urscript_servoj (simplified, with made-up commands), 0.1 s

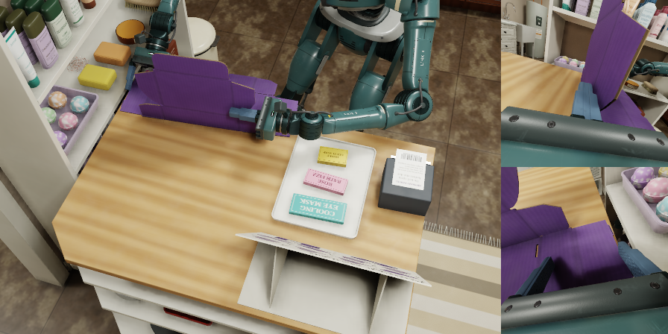R joints 52 62 -66 90 -116 23 10, 619 -312 837, 78 32 -53, 38 -92 0, 105. L joints 40 28 -45 86 -57 29 -72, 577 10 922, 43 -90 1, -90 -43 4, 0. Torso joints 322. Base. Camera 1270 705 2051, -42 -39 -82, -64 77 -4
right: servoj([0.9079, 1.0745, -1.1450, 1.5729, -2.0189, 0.3967, 0.1703])
right: rq_move(11)
left: servoj([0.6962, 0.4968, -0.7929, 1.4962, -1.0002, 0.5085, -1.2581])
left: rq_move(255)
set_torso([0.322])
set_base([0.000, 0.000, 0.0000])

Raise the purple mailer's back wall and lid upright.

right: servoj([0.9082, 1.0653, -1.1568, 1.5586, -2.0138, 0.4112, 0.1589])
left: servoj([0.6871, 0.5044, -0.8062, 1.5209, -1.0075, 0.4843, -1.2372])
set_base([0.000, 0.000, -0.0001])
